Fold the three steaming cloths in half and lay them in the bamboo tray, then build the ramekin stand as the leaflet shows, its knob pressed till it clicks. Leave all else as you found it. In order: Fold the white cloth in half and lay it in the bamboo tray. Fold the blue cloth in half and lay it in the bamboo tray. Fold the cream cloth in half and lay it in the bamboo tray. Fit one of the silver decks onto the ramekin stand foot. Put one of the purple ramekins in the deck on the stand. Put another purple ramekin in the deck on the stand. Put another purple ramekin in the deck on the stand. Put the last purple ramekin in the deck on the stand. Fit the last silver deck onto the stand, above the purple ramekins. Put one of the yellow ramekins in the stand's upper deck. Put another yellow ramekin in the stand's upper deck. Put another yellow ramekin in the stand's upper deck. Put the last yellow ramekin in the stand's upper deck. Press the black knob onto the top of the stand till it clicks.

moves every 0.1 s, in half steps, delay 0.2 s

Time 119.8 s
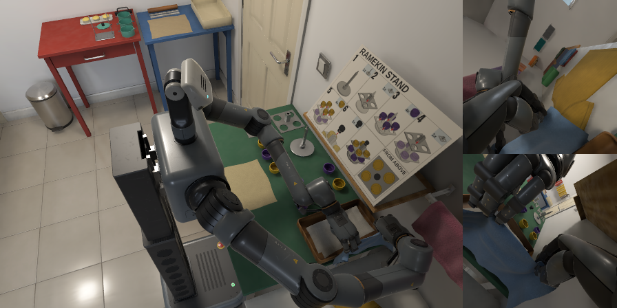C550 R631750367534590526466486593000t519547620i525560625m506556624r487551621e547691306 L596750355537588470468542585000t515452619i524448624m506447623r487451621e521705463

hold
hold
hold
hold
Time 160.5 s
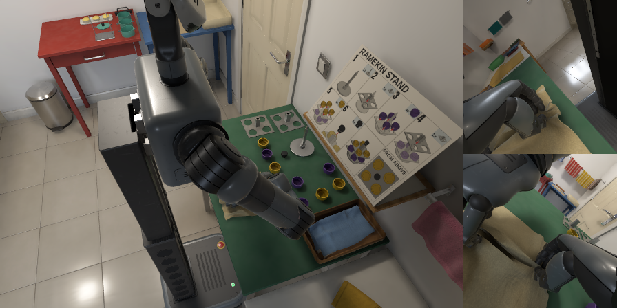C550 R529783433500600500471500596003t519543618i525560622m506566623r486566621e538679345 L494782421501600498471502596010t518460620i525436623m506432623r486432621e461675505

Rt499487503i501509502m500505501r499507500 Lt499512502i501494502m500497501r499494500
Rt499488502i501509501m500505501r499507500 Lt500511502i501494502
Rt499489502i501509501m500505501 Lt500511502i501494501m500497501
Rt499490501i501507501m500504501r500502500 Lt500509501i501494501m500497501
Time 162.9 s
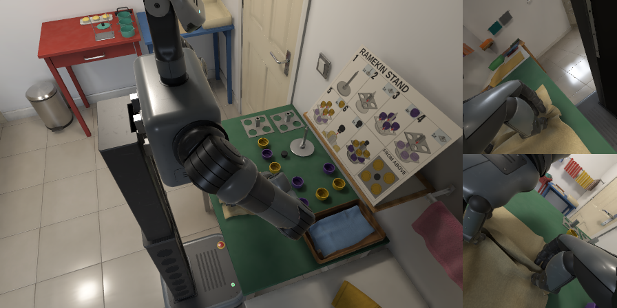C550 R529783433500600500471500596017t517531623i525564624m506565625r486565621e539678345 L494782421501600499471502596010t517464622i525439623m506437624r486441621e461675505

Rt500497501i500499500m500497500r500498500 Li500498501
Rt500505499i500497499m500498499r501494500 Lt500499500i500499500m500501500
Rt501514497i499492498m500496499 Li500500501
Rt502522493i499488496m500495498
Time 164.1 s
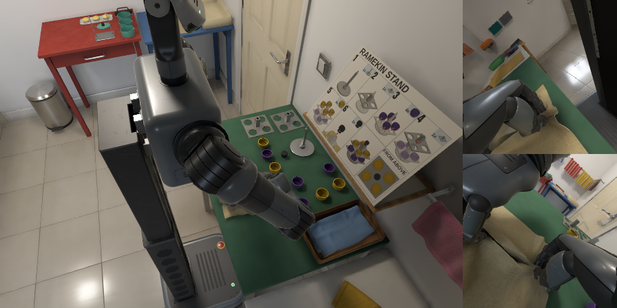C550 R529783433500600500471500596000t518543620i524558623m506559623r487557621e538679345 L494782421501600498471502596000t517458621i525442624m506440624r486443621e461675505

Rt502519491i499487495 Lt503480491
Rt502520491i499486495 Lt503480490i499514494
Rm500494498r500499500 Lt503480490m500507497r500501500
Lt503480490i499515494r500502500
Rt503521490i499485494m500493498r500498500
Ri499484494 Lm500508497
Lt504479490
Rm500493497r500499500
R500502500t503522489i499484493r500499500 L499500503
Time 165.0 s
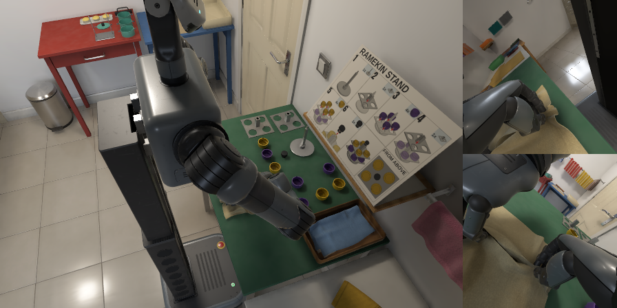C550 R529783433500600500471500596000t518544621i524557624m506557624r487554621e539678345 L494782421501600498471502596000t517457621i524442624m506441624r487445621e461675505

R499496498 L499496503
R497488499 L500488500i499516494
R498478501 L501480497r500501500
R500472500r500499500 L499474498m500509497
R501470497 L500472500
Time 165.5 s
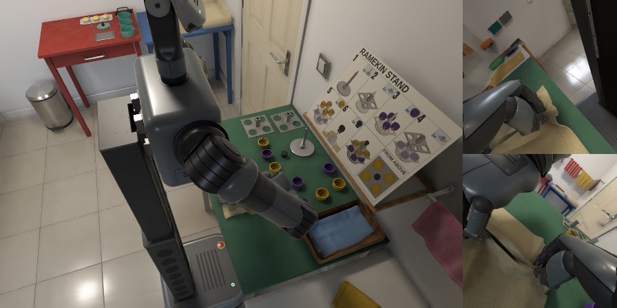C550 R529781433500600500471500596000t517544621i524557624m506556623r487553621e540677345 L494780422501600499471502596000t517457621i524442624m506441624r487446621e461674506

R500470500 L500472500t504478490r500501500
R500472500 L500474500t504477489i499516493
R500478500 L500480500
R500484500 L499488498i499517493m500509496r500501500
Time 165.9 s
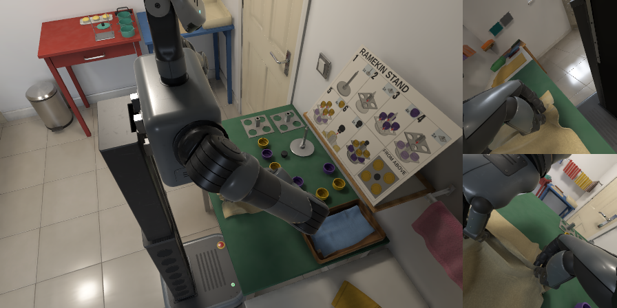C550 R529775433500600500471500596000t517544621i524557624m506556623r487552621e546671345 L493774422501600499471501596000t517457621i524443624m506442624r487447621e461671509

L500494500
R500496500
hold
R500500500
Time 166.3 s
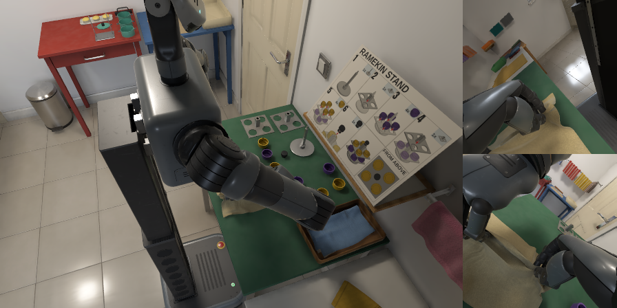C550 R529772433500600500471500596000t517544621i524557624m506556623r487552621e549667346 L494772422501600499471501596000t517457621i524443624m506442624r487448621e462669510

hold
R500496500 L501494497
R502486499503500501500 L501486497498500501500
R504472495504500500500 L503474496497500499500
R506460490506500499500e513478473 L506460494495500498500
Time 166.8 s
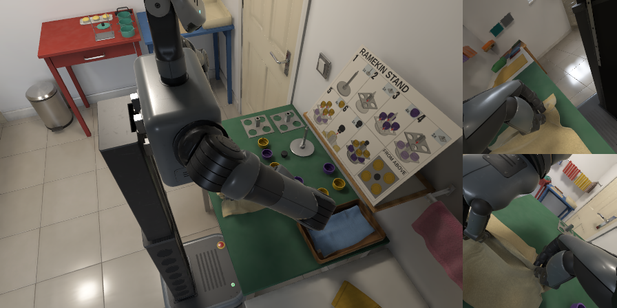C550 R529771433500600500471500596000t517544621i524557624m506556623r487552621e549667346 L494771421501600498471502596000t517457621i524443624m506442624r487448621e462669510

R508450489507500501500e513474466 L510450493495498498500
R510446488507498501500e512474462 L510446493495498498500
R512448484509498500500e508476455 L510450485493500499500
R516454478509500500500i499484493e499484446 L514456479492500498500
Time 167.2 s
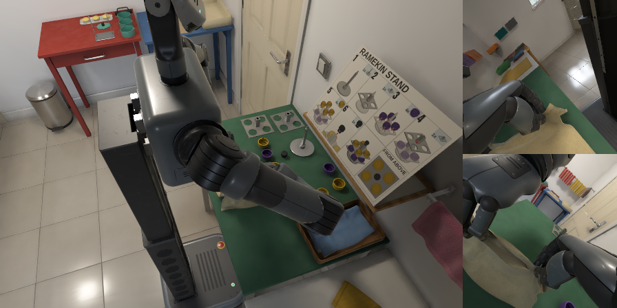C550 R531762431500600505471495596000t517544621i524557624m506556623r487552621e552662340 L495762420502600495470505595000t517457621i524443624m506442624r487448621e462665513

R518464470509500500500 L519464472494500497500
R522472461509500500500 L523470463494500497500
R526476455510500502500 L526476455492500498500
R527478452510500502500 L528478454492500498500
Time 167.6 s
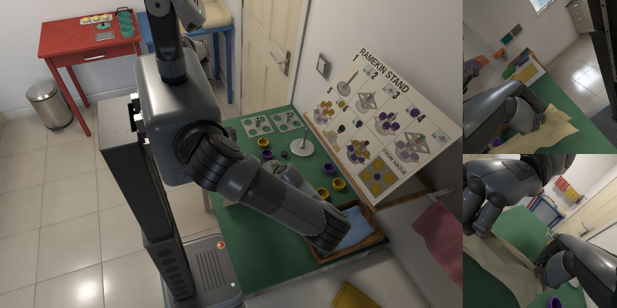C550 R534753426501599512470489595000t517544621i524557624m506556623r487552621e552658329 L499753415504599490470511595000t517457621i524443624m506442624r487448621e464662515

R526482450509500500500 L528480454492500498500
R527482452509502500500 L528480454492498498500
R528482454509502500500 L526480455492498498500
R529484453509500500500 L526482455492500498500
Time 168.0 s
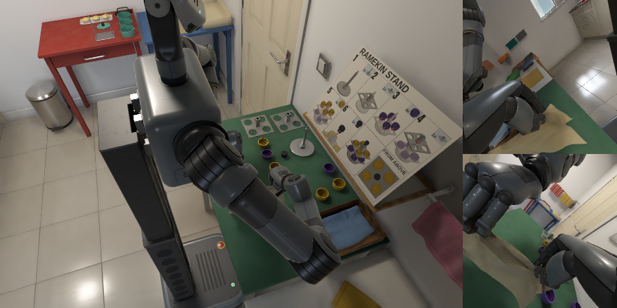C550 R540748416501598518470483594000t517544621i524557624m506556623r487552621e543661313 L505748404505599484470517594000t517457621i524443624m506442624r487448621e469665511

R527486452507500501500 L528484454494500497500
R528488451506500499500 L529486453494500497500
R531490452 L529490453
R528494451504500498500 L528494451496500497500
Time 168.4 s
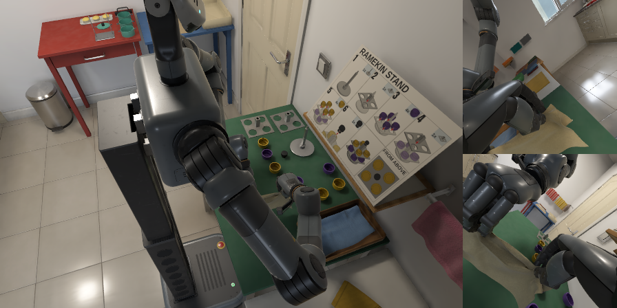C550 R546744406501597524470477593000t517544621i524557624m506556623r487552621e534660302 L510744394507597479470523593000t517457621i524443624m506442624r487448621e474670507

R528498451 L528498451496498497500
R528502451502502499500 L528498451
R530502450502502499500 L528498451498500496500
R530500450502500499500 L530500450498500496500
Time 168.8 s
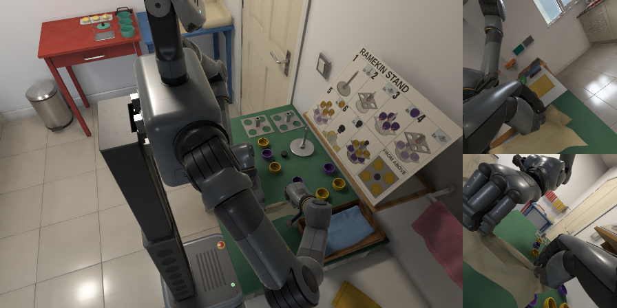C550 R552743395502596526470476592000t517544621i524557624m506556623r487552621e529658296 L517743383508597476470525592000t516456621i524443624m506442624r487448621e479675499

R531500452 L530500450e529514457
R529500453501500497500 L528500451499498498500e529512457
R530502450 L528500451498498496500
R530500450501500497500 L528500451
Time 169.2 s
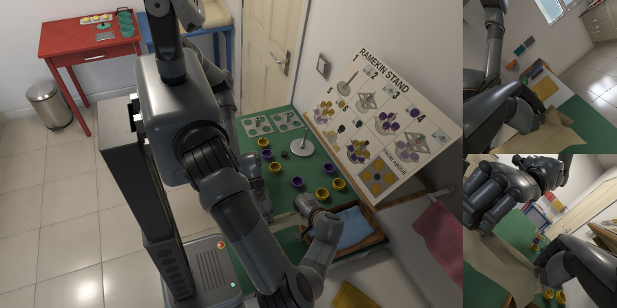C550 R559743384503596527470475592000t517544621i524557624m506556623r487552621e525656292 L523743372510596475470527592000t516456621i524443624m506442624r487448621e486679490

R529500453 L529498453498500496500
R526500455502500499500 L528498455
R521500464 L521500466
R515500476 L513500477497498499500
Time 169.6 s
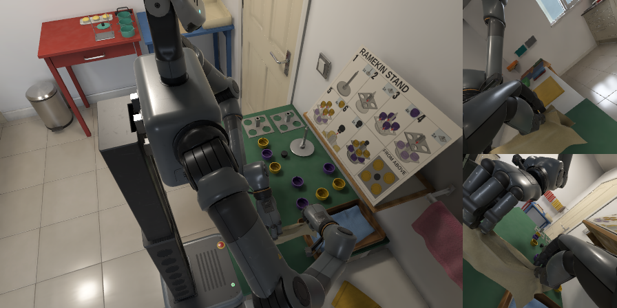C550 R565743373504596528469474592000t517544621i524557624m506556623r487552621e523655290 L529743362512596474470528591000t516456621i524443624m506442624r487448621e491681480

R506502490 L508500489
L501498497499500498500
hold
L498500501
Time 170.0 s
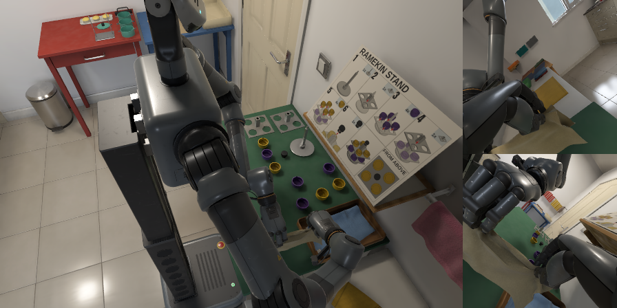C550 R568743369504596529469474592000t517544621i524557624m506556623r487552621e522654289 L532743357513596473469529591000t516456621i524443624m506442624r487448621e493683475

hold
hold
R500498500
R500498500
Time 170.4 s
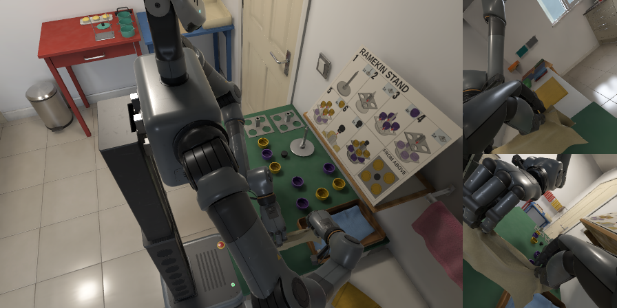C550 R568743369504596529469474592000t517544621i524557624m506556623r487552621e522654289 L532743357513595473470529591000t516456621i524443624m506442624r487448621e493683475

Re498502496 Le505502502
Re497504495 L500498500e507506505
Re498504492 Le507510505
R500498500e498504492 Le508512507
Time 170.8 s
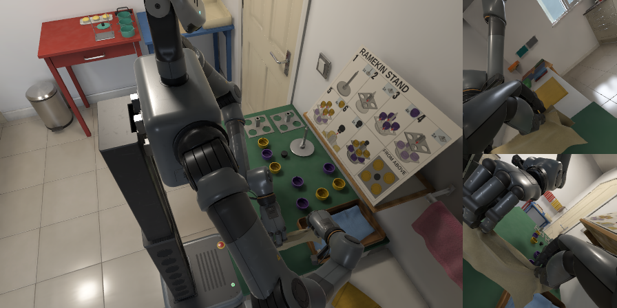C550 R568743369505596529469474592000t517544621i524557624m506556623r487552621e522654289 L532743358513595473470529591000t516456621i524443624m506442624r487448621e493683475

Re497506490 Le510514506
R500498500e497508490 Le511518508
Re499508489 Le511520508
Re499510489 Le514520509
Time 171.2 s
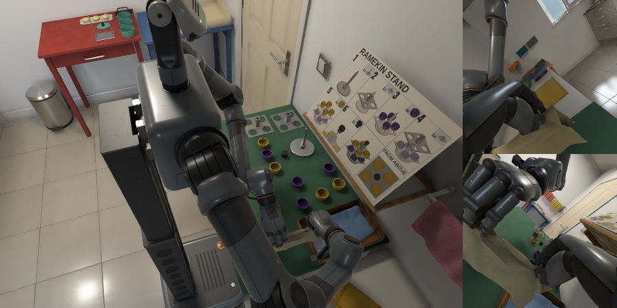C550 R568743369505596529469474592000t517544621i524557624m506556623r487552621e522655288 L532743357513595473470530591000t516456621i524443624m506442624r487448621e495686476

Re497510490 Le515522508
Re497512490 Le515524508
Re497510490 Le515524508
Re497510490 L500498500e515524508
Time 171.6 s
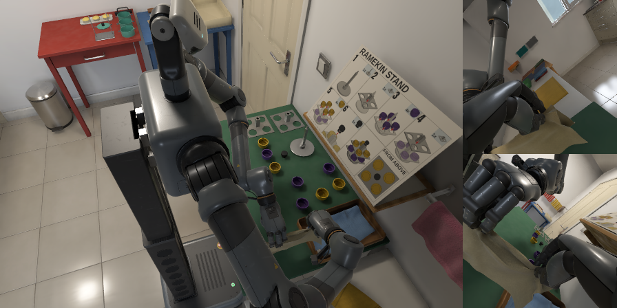C550 R568743369505596528469474592000t517544621i524557624m506556623r487552621e522658286 L532743357513595473470530591000t516456621i524443624m506442624r487448621e497690478

R500498500e495512491 Le517524507
R500498500502500499500e495512491 Le517524507
Re495510491 Le516524505
Re496512493 Le516524505
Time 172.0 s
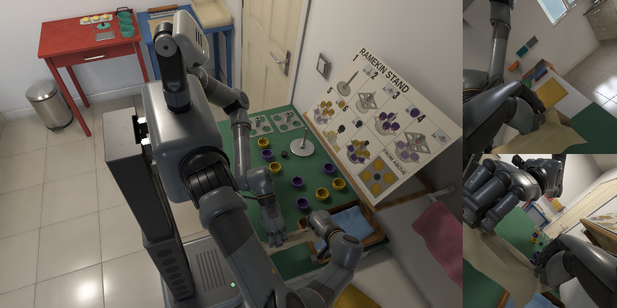C550 R568743369505596528469474592000t517544621i524557624m506556623r487552621e522660284 L532743357513595473470530591000t516456621i524443624m506442624r487448621e501696480

R500500500e496512493 Le516522505
Re495512496 Le515522503
Re495510496 Le515522503
Re495510496 L500500500e517522502
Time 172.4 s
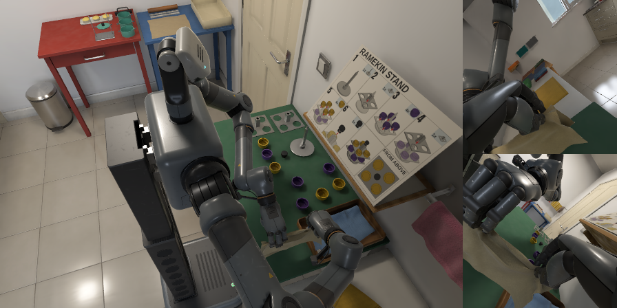C550 R568743369505596529469474592000t517544621i524557624m506556623r487552621e521663282 L532743357513595473470530591000t516456621i524443624m506442624r487448621e504701481

Re495512496 Le517522502
R500500500e494512497 Le516522501
Re495510498 L500500500e514522501
Re495508498 Le513518500
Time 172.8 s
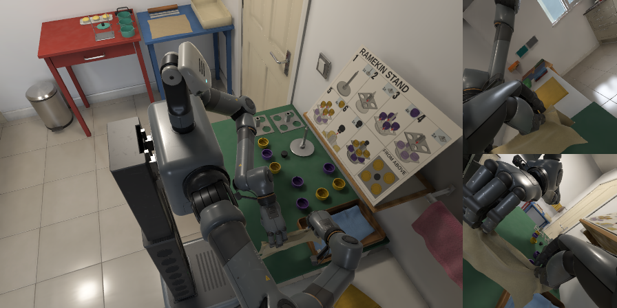C550 R568743369505596529469474592000t517544621i524557624m506556623r487552621e520665281 L532743357513595473470530591000t516456621i524443624m506442624r487448621e507706482

R500500500e496506500 L500500500e511514499
Re497506499 Le507510501
Re497506499 Le506508499
hold
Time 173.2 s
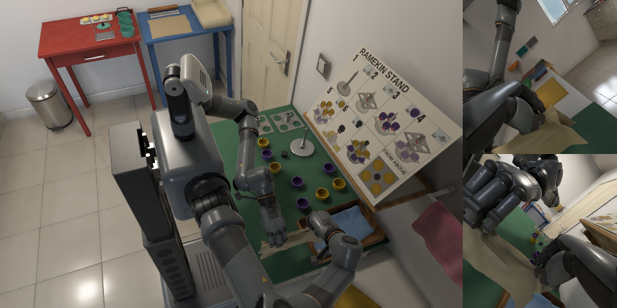C550 R568743369505596529469474592000t517544621i524557624m506556623r487552621e519667281 L532743357513595473470530591000t516456621i524443624m506442624r487448621e510710482

Re498502501 L500502500e502506499
Le502504499
R498502501
hold
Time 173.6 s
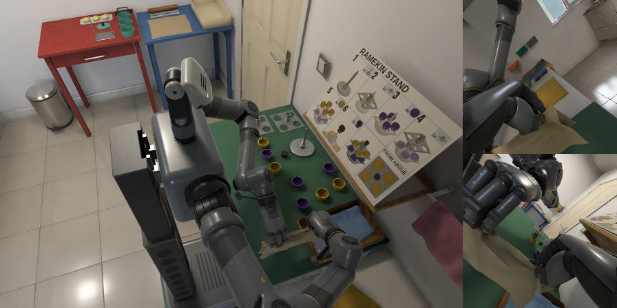C550 R568743369505596529469474592000t517544621i524557624m506556623r487552621e518667281 L532743357513595473470530591000t516456621i524443624m506442624r487448621e511711482

hold
hold
Le490516498
Le475540491
L497500499e463556486
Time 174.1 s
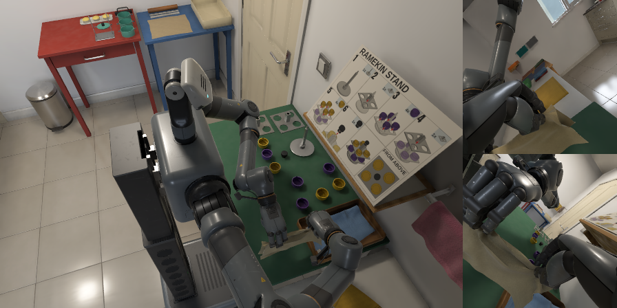C550 R568743369505596529469474592000t517544621i524557624m506556623r487552621e518667281 L532743357513595473470530591000t516456621i524443624m506442624r487448621e511711482

Le456560480
Le453560475
Le451556472
Le463540477
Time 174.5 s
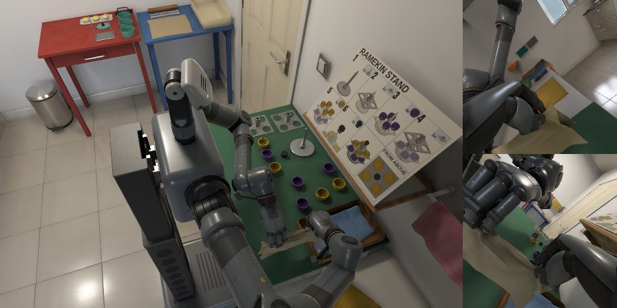C550 R568743369505596529469474591000t517544621i524557624m506556623r487552621e518668281 L532743357513595473470530591000t516456621i524443624m506442624r487448621e504722480

hold
L500500500
hold
R500500500
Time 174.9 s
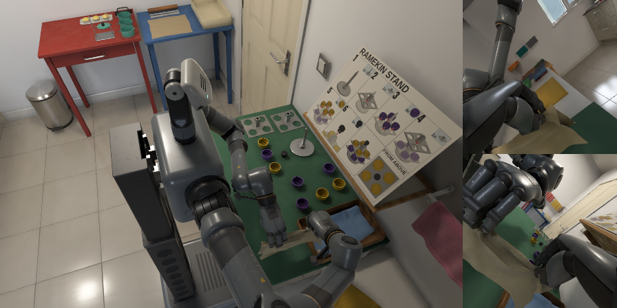C550 R568743369505596529469474592000t517544621i524557624m506556623r487552621e518668281 L532743357513595473469529591000t516456621i524443624m506442624r487448621e497730476

hold
R503500496 L503500496
R509500491499500498500 L509500491499500498500
R520502483498500496500 L521502480498498496500
R531502472499500494500 L532502471496496493500
